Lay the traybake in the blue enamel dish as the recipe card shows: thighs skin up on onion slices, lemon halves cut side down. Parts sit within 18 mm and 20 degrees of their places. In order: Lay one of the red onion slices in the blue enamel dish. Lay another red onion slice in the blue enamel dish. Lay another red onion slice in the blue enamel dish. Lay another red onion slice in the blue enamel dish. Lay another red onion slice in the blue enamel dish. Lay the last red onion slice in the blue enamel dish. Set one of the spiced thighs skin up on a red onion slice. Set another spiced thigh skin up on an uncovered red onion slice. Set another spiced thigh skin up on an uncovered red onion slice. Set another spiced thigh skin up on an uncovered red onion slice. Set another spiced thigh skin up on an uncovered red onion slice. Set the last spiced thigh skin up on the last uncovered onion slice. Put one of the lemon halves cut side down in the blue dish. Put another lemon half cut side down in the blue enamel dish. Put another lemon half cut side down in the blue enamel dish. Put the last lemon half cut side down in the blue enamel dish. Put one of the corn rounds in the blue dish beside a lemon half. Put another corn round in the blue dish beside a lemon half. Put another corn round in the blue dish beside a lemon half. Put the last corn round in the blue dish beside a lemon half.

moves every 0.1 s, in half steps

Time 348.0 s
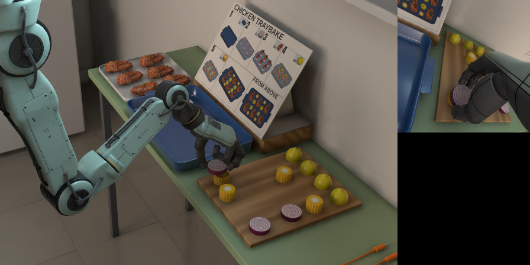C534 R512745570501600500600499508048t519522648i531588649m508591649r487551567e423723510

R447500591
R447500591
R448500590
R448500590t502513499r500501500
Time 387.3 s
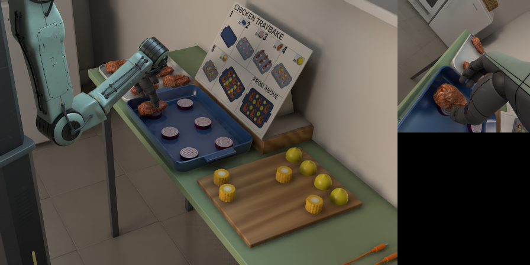C534 R461746659523597513452500588060t519516649i531596650m509595650r487552568e410714568

R507474596500506500500r500497509
R505486603500506500500r500498508
R503492604500504500500
R503496604501504502500r500500503
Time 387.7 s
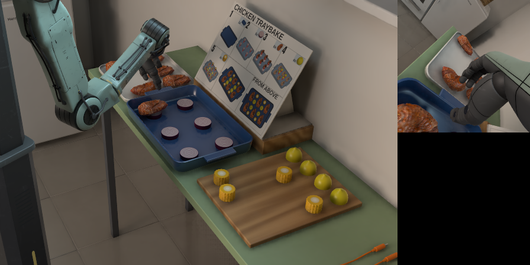C534 R462742681523597510455501589060t519516649i531595650m509596650r487548578e419711583

R505498606503506500500
R505500606t500501500
R505502606503504500500
R506506604503506500500
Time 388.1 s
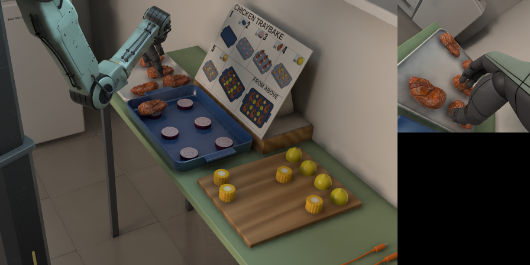C534 R463742704523597510459501591060t519516649i531595650m509596650r487548579e426705600

R505510597502506499500
R504516586
R501520564504502499500
R502520540504502499500
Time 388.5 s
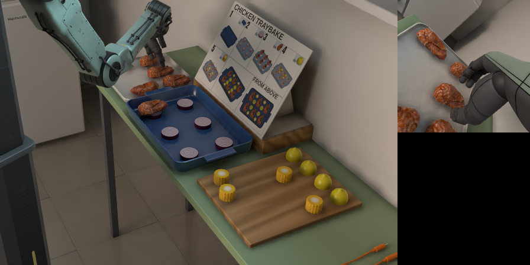C534 R464745723524597509462501592060t519517649i531595650m509596650r487548579e430697614

R503514519
hold
hold
hold
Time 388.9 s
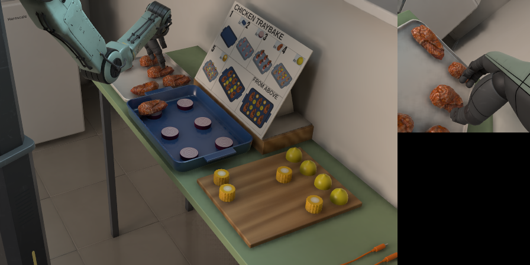C534 R464747726524597510462500592060t519517649i531595650m509596650r487548579e430696616

hold
hold
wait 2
R500502500
hold
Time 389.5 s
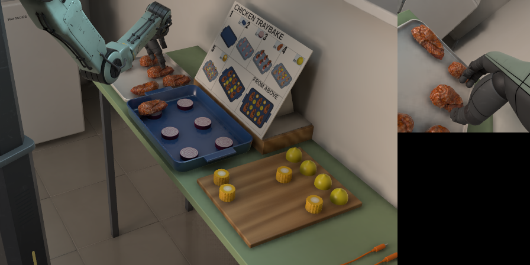C534 R464747725524597510462500592060t519517649i531595650m509596650r487548579e430696616

hold
hold
R499522496t500497500i500503500m500502500
R498546494
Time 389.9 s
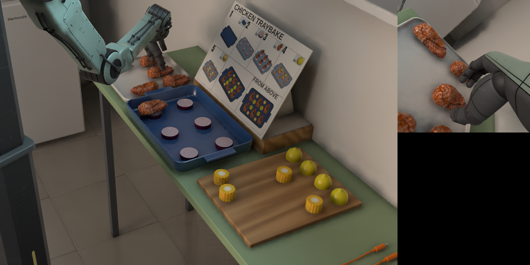C534 R464751725524597510462500592062t519516649i531597650m509597650r487548579e430696616

R496550495t500498500
R499540498500502500500
R500522500
R500506500
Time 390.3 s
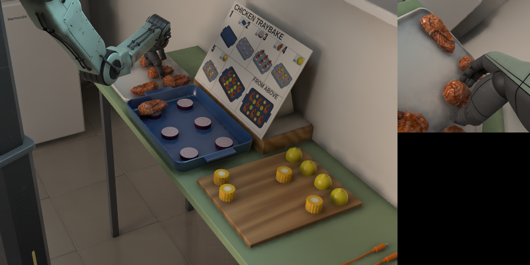C534 R464758725524597509463500593064t519514649i531598650m509598650r487548579e429697615

hold
hold
Rt500504500i500496500m500496500
Rt500508500i500493500m500493500
Rt500511500i500490500m500490500
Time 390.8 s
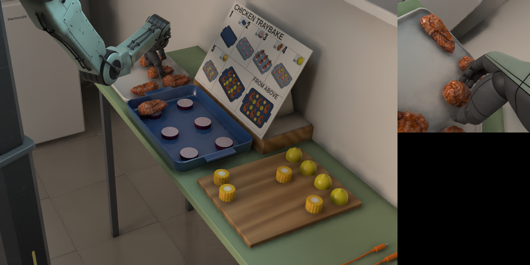C534 R464758725524597510463500593054t519519649i531593650m509592650r487548579e429697615

Rt500506500i500489500m500490500
Rt500499500i500499500m499500500
Rt501505499i499499499m499499499
Rt501512498i499498499m500498498r500500497
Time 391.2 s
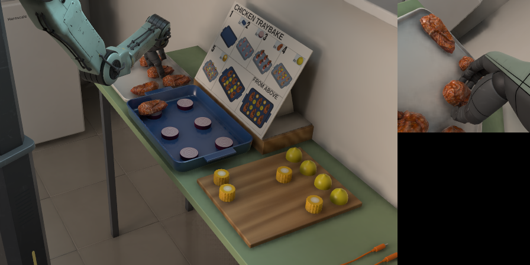C534 R464758725524597510463500593051t519520649i531591650m508590650r487548579e429697615

Rt501514498i499495499m500495498r500500496
R500486497
R502464493t501513498i499493499m500493498r500500497
R512446477500498500500m500493499r500500497
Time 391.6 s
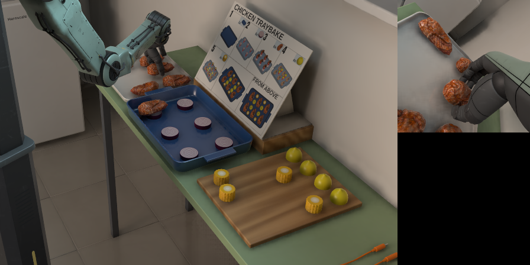C534 R464753723524597510462500593050t519522648i531591650m508590649r487549575e429697614

R523440450500496500500r500500497
R533450423500494500500r500501497
R539466410498494501500r500501497
R541480406498494501500
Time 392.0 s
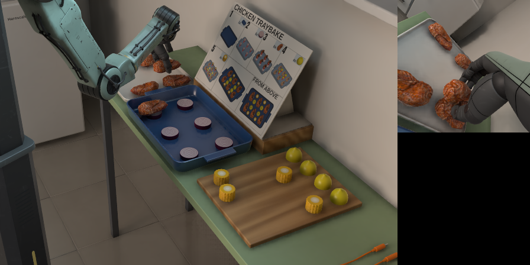C534 R472743706524596511458499591050t520521648i530591650m508589650r487550571e430702604

R543492404498494501500r500501497
R544498403498494501500
R544500403497494500500
R541502406497494500500t500512498i500493499r500502499
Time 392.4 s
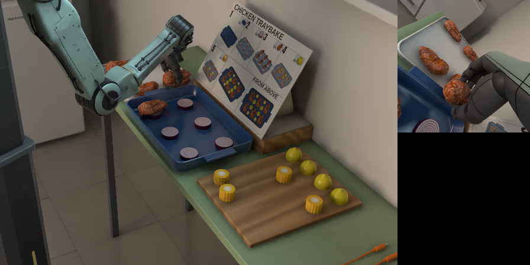C534 R481742685523596513454499589050t520521648i531591650m508589650r487550568e430707592

R539504413
R532508426497496500500
R523508447497496500500
R514506467
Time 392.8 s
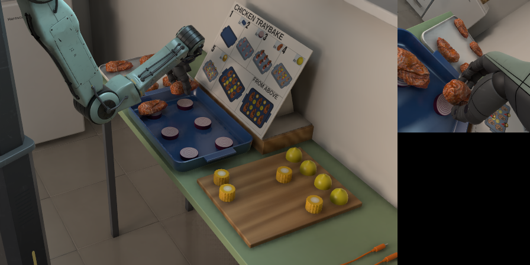C534 R487744671523597513452500588050t520521648i531591650m508589650r487552568e430709585

hold
R502500499
hold
hold
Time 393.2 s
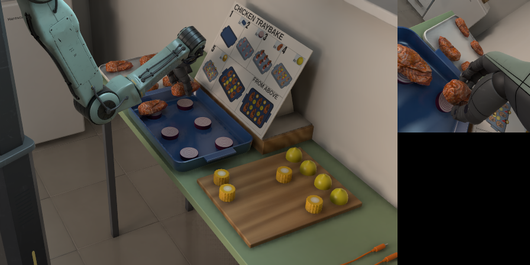C534 R488744670523597512452500588050t520521648i531591650m508589650r487552568e430709585

R500520500
R499542498500498500500
R499546498
R500534500
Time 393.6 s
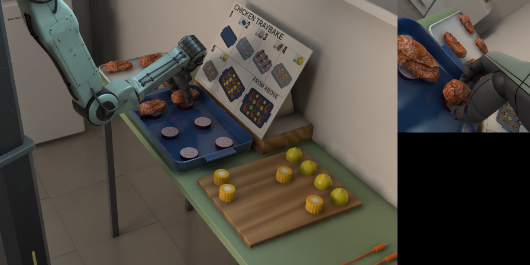C534 R488752670522597512451500587050t520521648i531591650m508589650r487552568e430709584

R499518498
hold
hold
hold
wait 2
